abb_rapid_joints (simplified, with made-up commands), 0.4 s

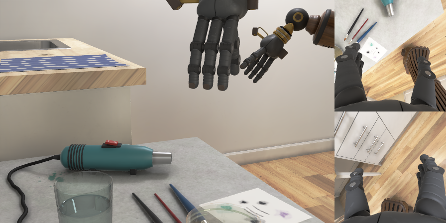R joints -4 19 113 34 -67 103, 554 -249 90, 61 30 -73, 2 -93 -37, 126, tips 0 -75 145, 23 74 147, 0 74 147, -23 74 147. L joints -3 71 111 71 -94 110, 427 487 191, 0 0 -100, 0 -100 0, 126, tips 0 76 145, 23 -74 147, 0 -74 147, -23 -74 147. Torso joints 764. Camera 237 1123 288, 40 -88 -24, -91 -41 -1
T_ROB_R: MoveAbsJ [-3.9,18.8,112.7,33.6,-66.7,103.0], v10, fine, tool0;
T_ROB_R: g_MoveTo 126.1;
T_ROB_R: Set_thumb [0.0,-75.3,145.1];
T_ROB_R: Set_index [23.0,73.6,146.8];
T_ROB_R: Set_middle [0.0,73.6,146.8];
T_ROB_R: Set_ring [-23.0,73.6,146.8];
T_ROB_L: MoveAbsJ [-2.6,71.0,111.1,71.4,-94.3,110.0], v10, fine, tool0;
T_ROB_L: g_MoveTo 126.1;
T_ROB_L: Set_thumb [0.0,75.8,144.9];
T_ROB_L: Set_index [23.0,-74.1,146.5];
T_ROB_L: Set_middle [0.0,-74.1,146.5];
T_ROB_L: Set_ring [-23.0,-74.1,146.5];
Set_torso [763.7];

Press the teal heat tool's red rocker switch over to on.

T_ROB_R: MoveAbsJ [-3.9,18.8,112.6,33.6,-66.7,103.0], v10, fine, tool0;
T_ROB_L: MoveAbsJ [-2.4,70.8,111.0,71.2,-94.5,109.9], v10, fine, tool0;
T_ROB_L: g_MoveTo 73.4;
T_ROB_L: Set_thumb [0.0,20.8,154.1];
T_ROB_L: Set_index [23.0,-48.3,154.7];
T_ROB_L: Set_middle [0.0,-48.3,154.7];
T_ROB_L: Set_ring [-23.0,-48.3,154.7];
